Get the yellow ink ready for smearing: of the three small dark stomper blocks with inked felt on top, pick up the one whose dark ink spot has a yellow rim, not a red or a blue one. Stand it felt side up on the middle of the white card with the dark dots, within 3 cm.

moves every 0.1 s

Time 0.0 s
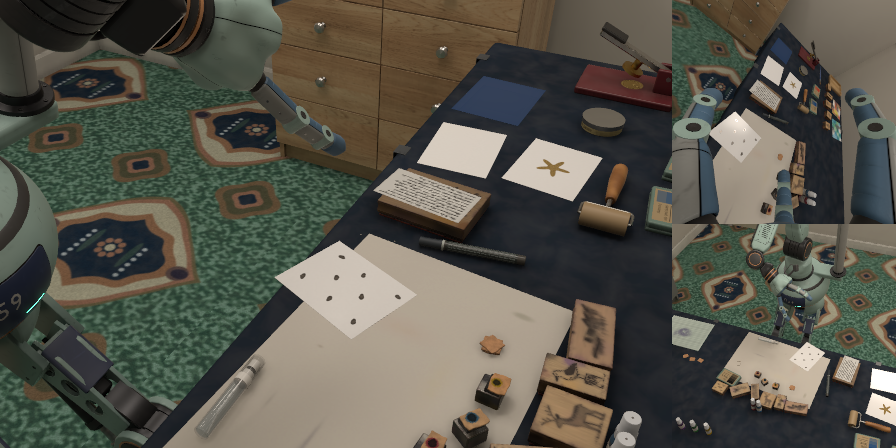C537 R494567396554554565584476451142t500418647i571541647m429541647e406483399

Rt500501500i499500500m501500500
R501501499499501501500t500512500i490494500m510494500
R503502498498503503500
R506504496497506506500t500510499i491495499m509495499
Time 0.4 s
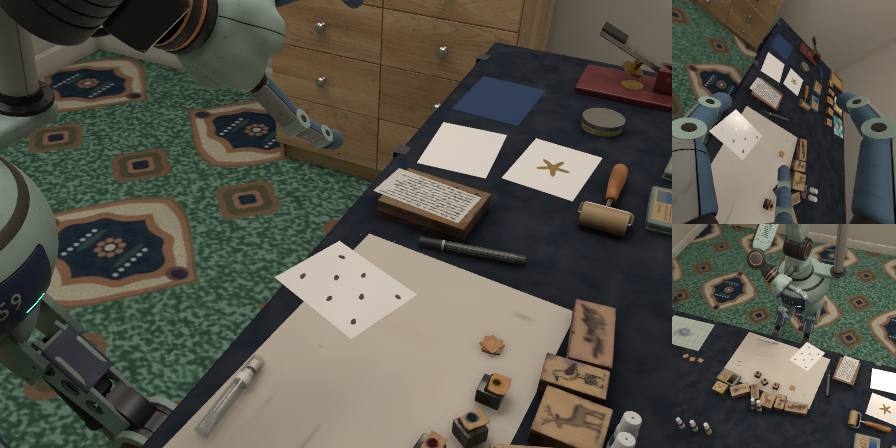C537 R495568395554556563583477449129t500428647i562536647m438536647e406483400

R509506493496507507500t500507499i491495499m509495499
R512509491495508507500t500506500i490495500m510495500
R515512489495509507500t500506500i490494500m510494500
R516513489495509507500t500506500i489494500m511494500
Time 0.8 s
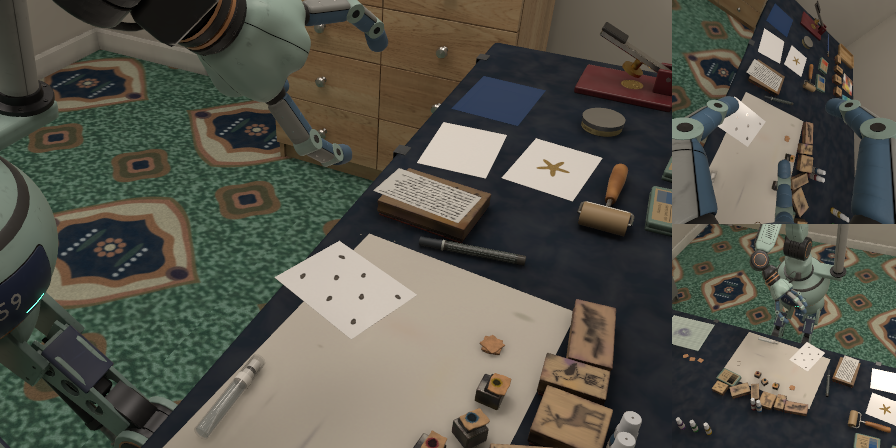C537 R501573391554567551578483440104t500437647i550529647m450529647e407483399

R516513488495509507500t500507500i490494500m510494500
R515514488495509507500t500508500i490494500m510494500
R515515488495509507500t500508500i490494500m510494500
R515515489495509506500t500509500i490494500m510494500
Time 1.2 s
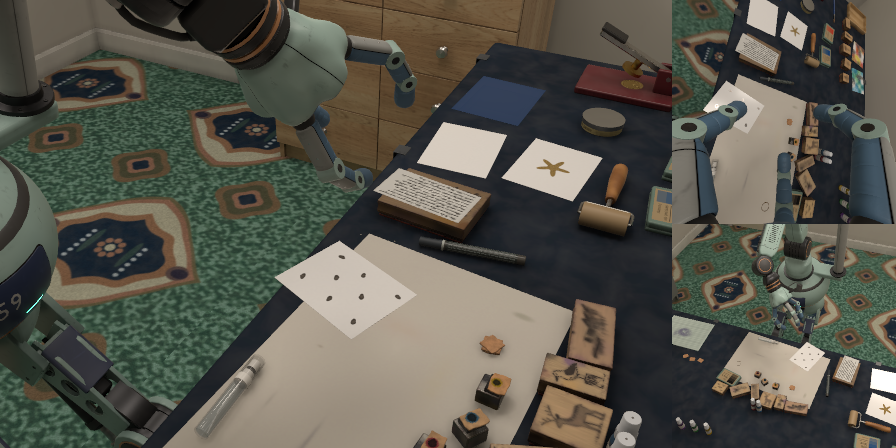C537 R507578386553575540572486432082t500445646i540523647m460523647e411485397

R515516489495510506500t500509500i490494500m510494500
R515516489495510506500t500511500i490494500m510494500
R514516489496510505500t500512500i496497500m504497500
R514517489496510505500t500512500i496498500m504498500
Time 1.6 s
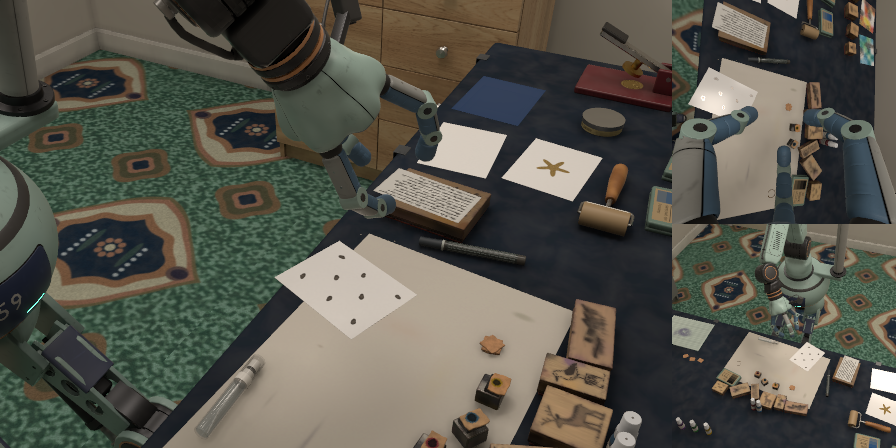C537 R515587380551582526561487422055t500460647i529517647m471517647e417487396

R514518490496510505500i499500500m501500500
R513518491496510505500t500507498i487493496m513493496
R513518490496511505500t500504500i499499500m501499500
R513519490496511504500t500509498i490494497m510494497
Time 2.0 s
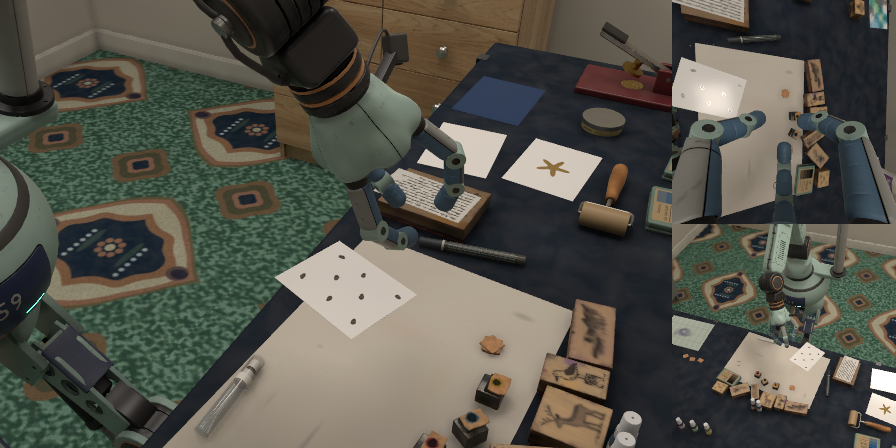C537 R521595375547587513549486414040t500469646i523513645m477513645e424491394

R513518491496510504500t500517495i484490492m516490492
R512519492496511504500t500499501i504502501m496502501
R512519492496511503500
R512520492497511502500i513508505m487508505
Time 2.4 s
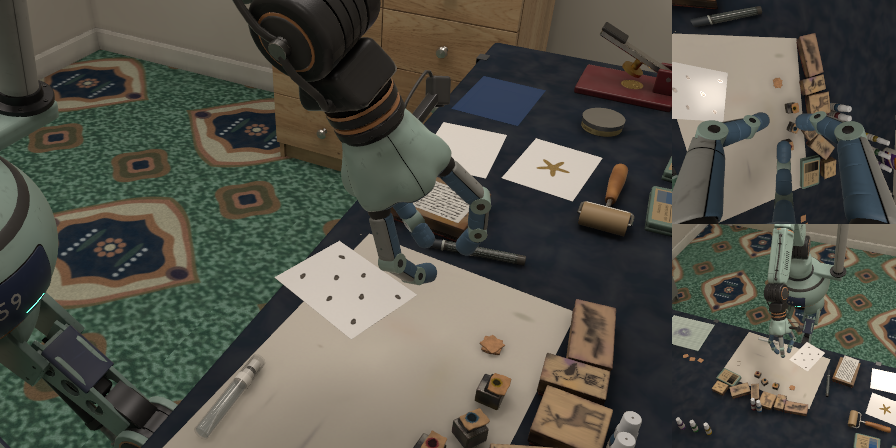C537 R526603371544590501535484408039t500471646i523513645m477513645e432495393

R512520492497511502500
R511520493497511502500
R512521493497511502500
R511521494498511502500
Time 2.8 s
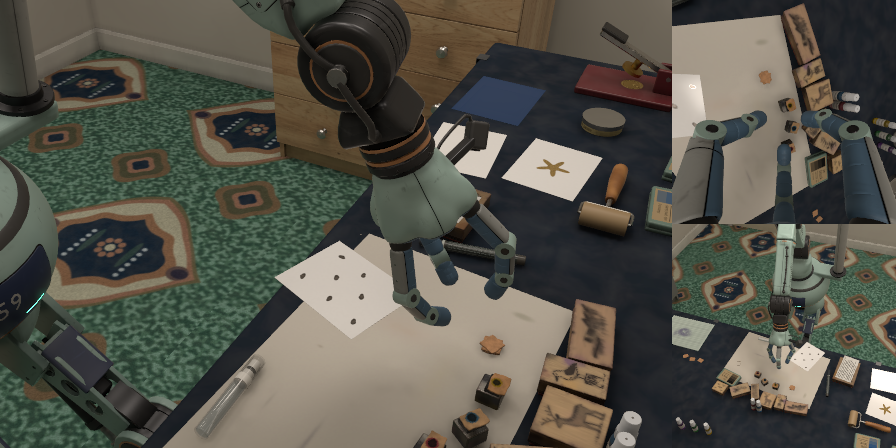C537 R532613368540591490520481404046t500469647i526515646m474515646e440501392

R510521494499511501500
R509521494499511500500
R509520495500511500500
R508517496501511499500
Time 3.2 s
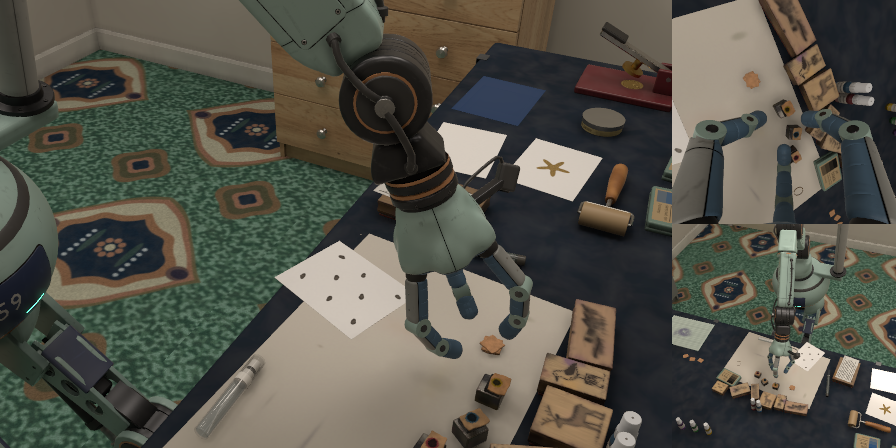C537 R536622365537591483504481402046t500469647i526515646m474515646e448508392

R506514497503511498500
R504510498503509498500
R502506498502506499500
R501503499501503500500
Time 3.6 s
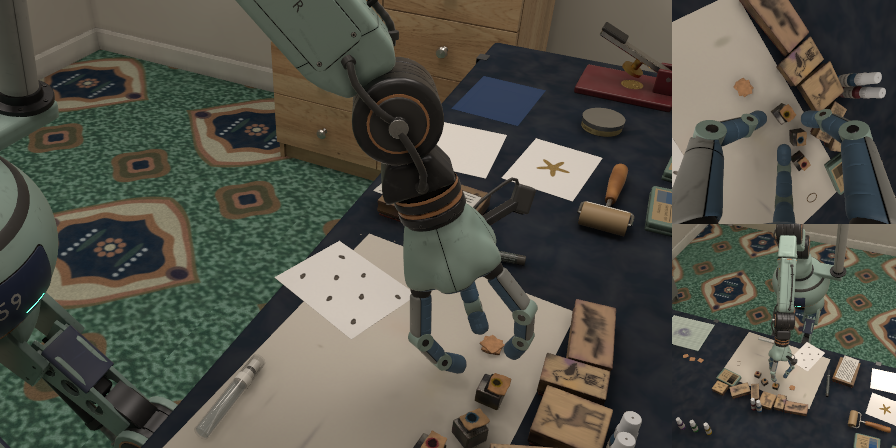C537 R537625364537591482492484402046t500469647i526515646m474515646e451511391

hold
R500500500
hold
Rt500502500i499500500m501500500
R502505498t500503499i497498499m503498499
R505512495t500504499i496497499m504497499
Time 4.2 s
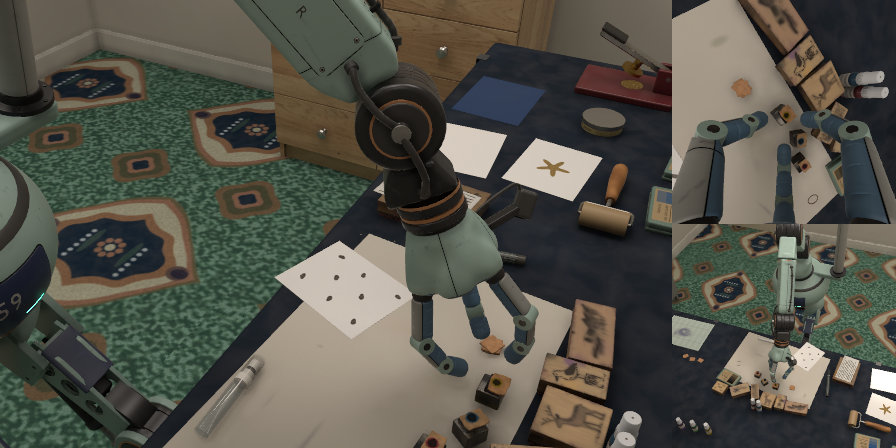C537 R538627364537591482492484402042t500471646i525515646m475515646e452512391

R508518493500501499500t500502500i498499500m502499500
R508520494t500503499i497498499m503498499
R507518495t500501500i499499500m501499500
R505515496t500500501i501500501m499500501
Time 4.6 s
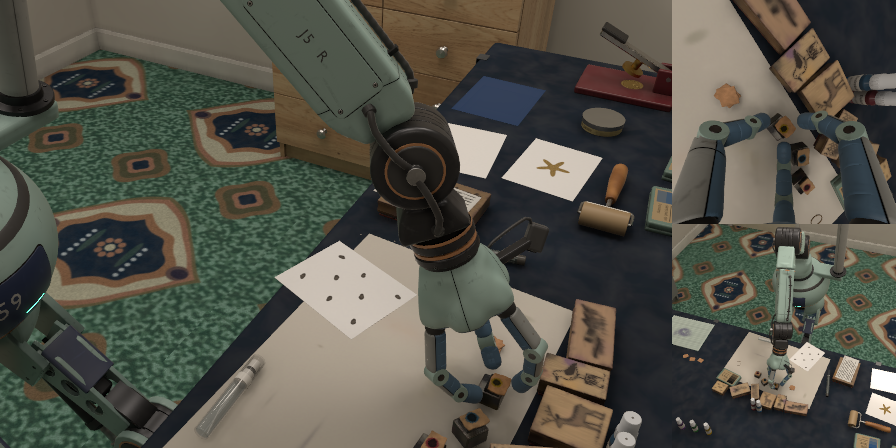C537 R541635361537591482491484402036t500474646i522513646m478513646e456519389

R504510497t500503501i498499501m502499501
R502506498
Rt500505500i496498500m504498500
Rt500502500i498499500m502499500
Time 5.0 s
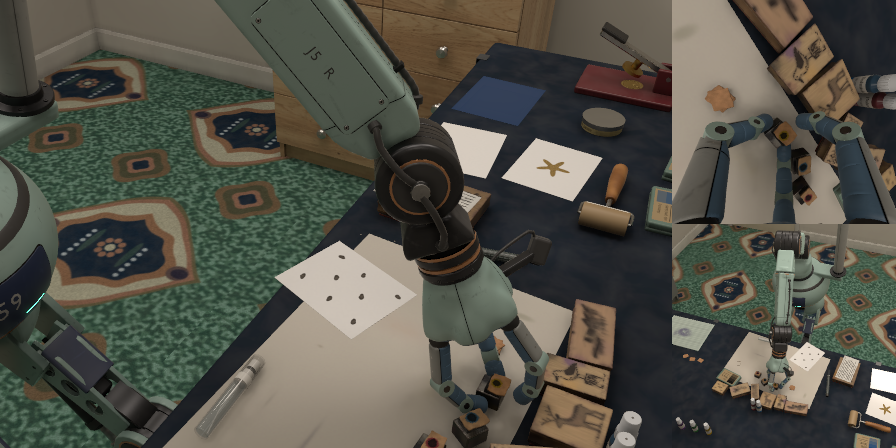C537 R542637360537591482491484402031t500477647i520512646m479512647e458521388

Rt500504499i496498499m504498499
Ri496498498m504497498
Rt500504499
Rm504497499
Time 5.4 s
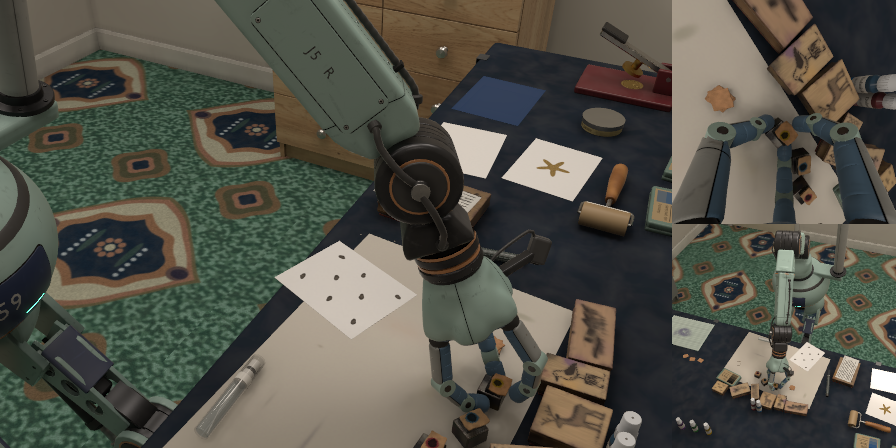C537 R542637360537591482491484402026t500479646i517510645m481512646e458521388

Rm503497499
R499497501i499499500
R497492503
R492486508501499501500
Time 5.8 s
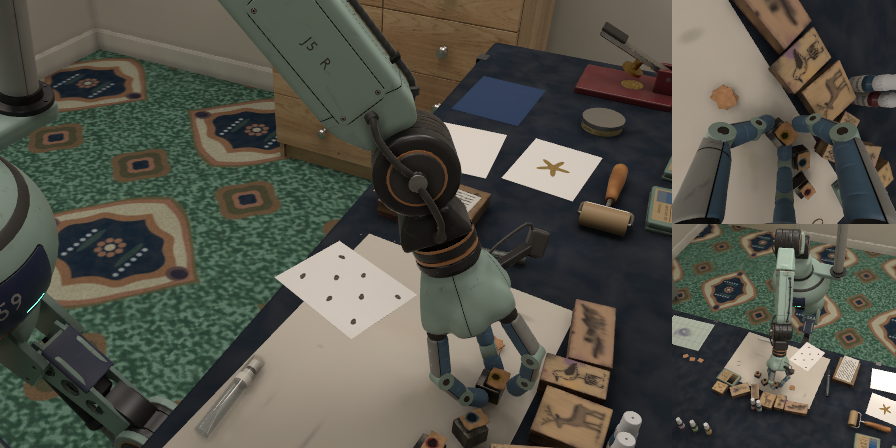C537 R541635362537591482491484402026t500479647i517509645m481512646e457520389

R487483513501498501500
R482482521501497501500
R475482529501496502500
R471485534502494503500
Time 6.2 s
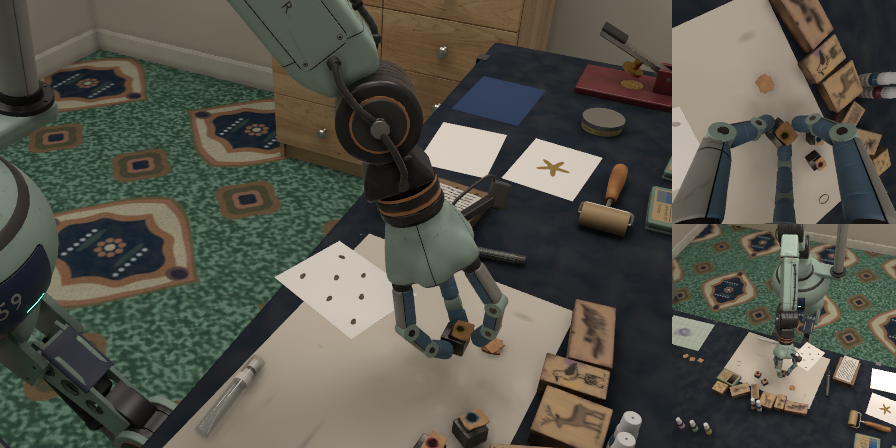C537 R532627372536592485497486401026t500479647i516509645m481512646e450510393

R471491536502493504500
R470495538502492504500
R470499537502492504500
R469504537502492504500
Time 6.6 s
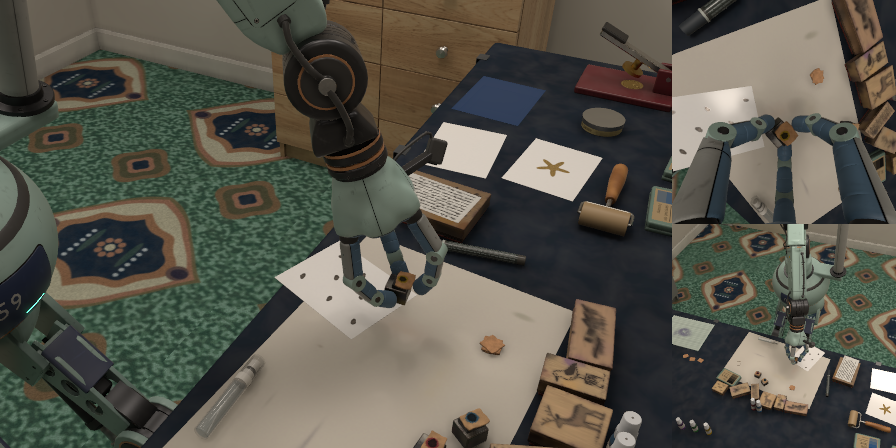C537 R520625386533594491507488401026t500479647i516509645m481512646e442502398

R471509537502493503500
R474513532502494503500i499500500m502496499
R478518528501496502500
R485519519501498502500
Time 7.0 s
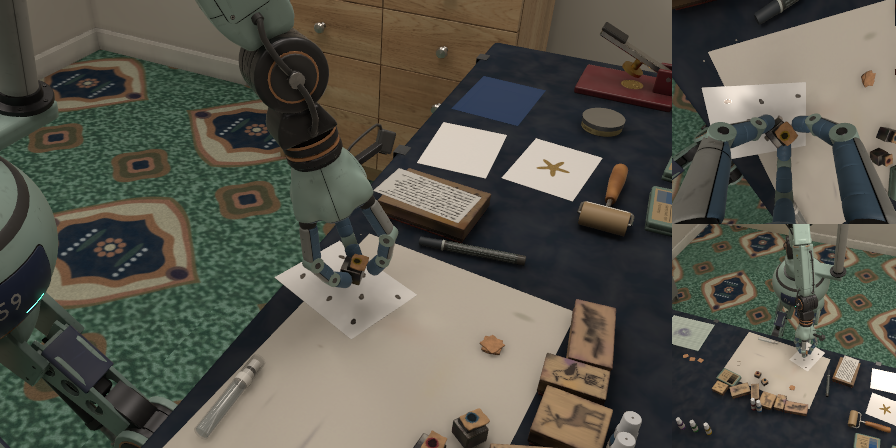C537 R508631400531595495517490402026t500479647i516510645m481511646e441500402

R492517511501499501500
R496511505
hold
hold
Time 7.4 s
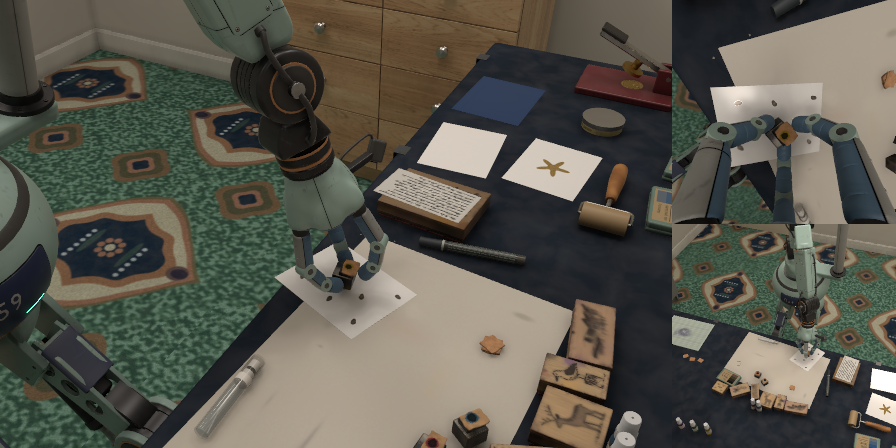C537 R506636403530595496518491402026t500479647i516510645m481511647e443501403

hold
R500501499
R500505500
R500508500t500502499m502497499
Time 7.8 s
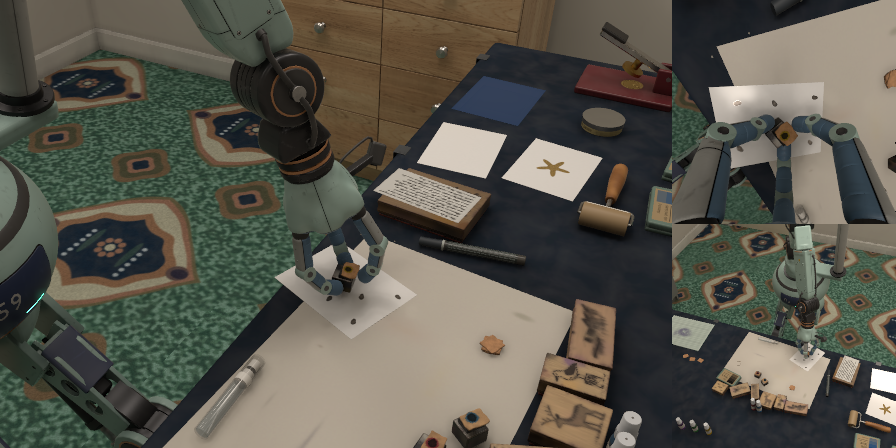C537 R506637402530595496517491402026t500479647i516510645m481511647e444502403

Rt500501500m501499500
R500500500t500499500i501501500m499501500
R500497500t500497500i503502500m497502500
R499495500t500495500i505503500m495502500
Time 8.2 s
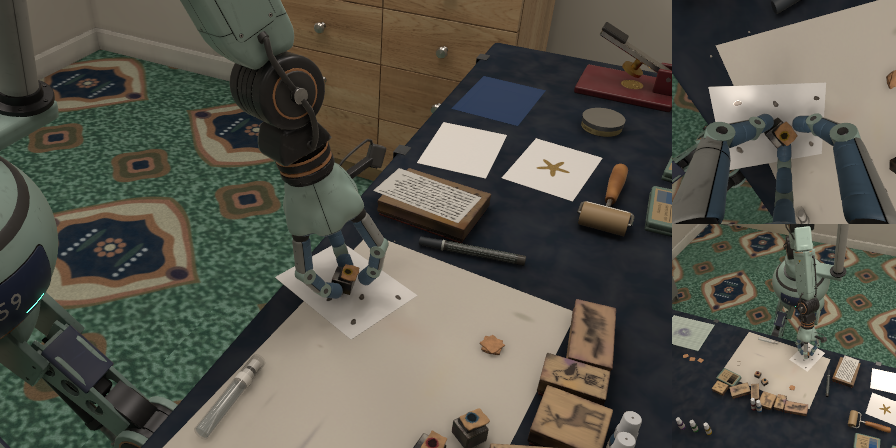C537 R506637403530595496517491402030t500477647i517511645m479513647e444503403

R498489500t500483500i515508501m486508500
R496482501t500481500i518510501m485509500
R493474501i515508501
R490467501
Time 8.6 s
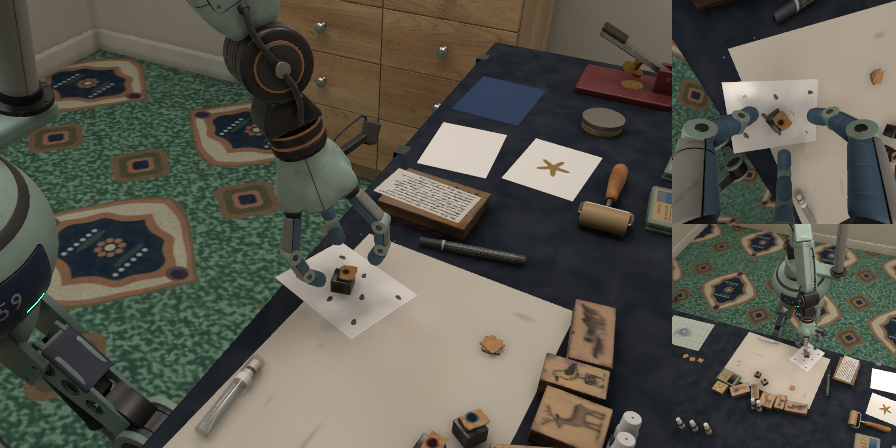C537 R504628403530595496517491402066t500458647i534520646m464521647e438498403

R488462502
R487460502i502501500m499500500
R489463502
R491471502
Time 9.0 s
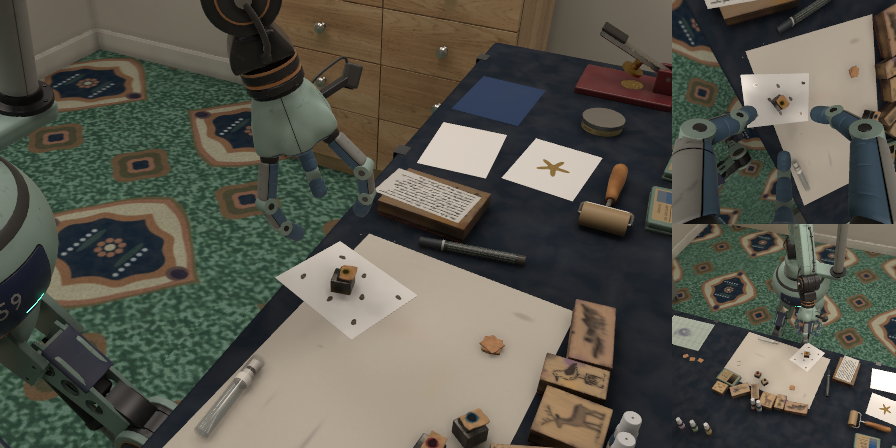C537 R499613403530595496517491402070t500457647i536521646m463522647e423488404

R495484501
R499495500
hold
hold
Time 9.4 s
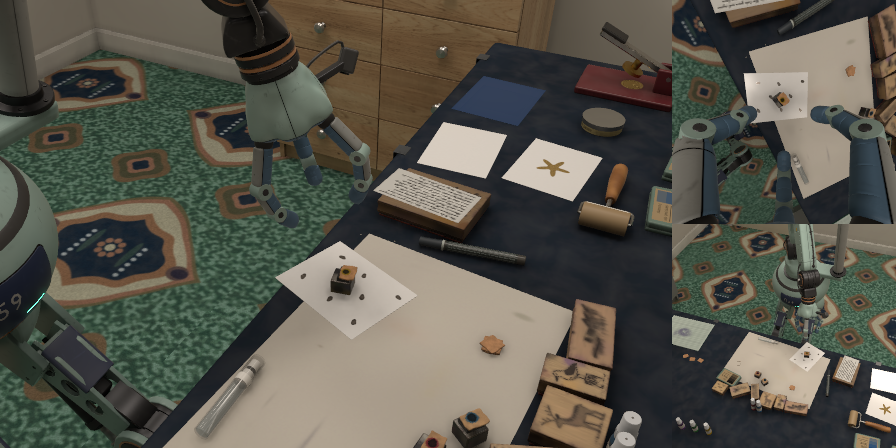C537 R497609404530595496518491402070t500457647i537521646m463521647e419487404

hold
hold
hold
hold
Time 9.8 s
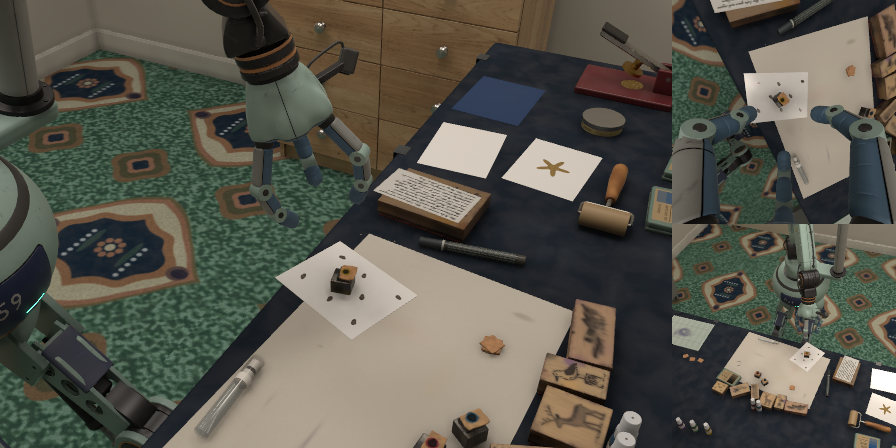C537 R497609404530595496517491402070t500457647i537521646m463521647e419487404

hold
hold
hold
hold
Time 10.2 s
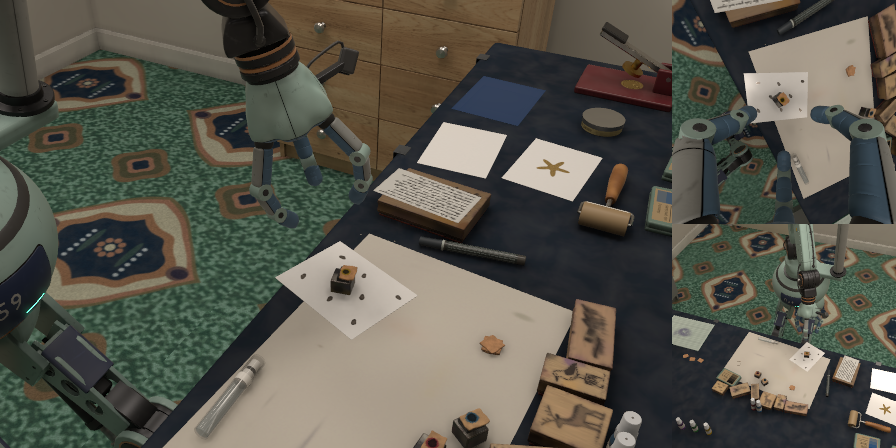C537 R497609404530595496517491402070t500457647i537521646m463521647e419487404

done
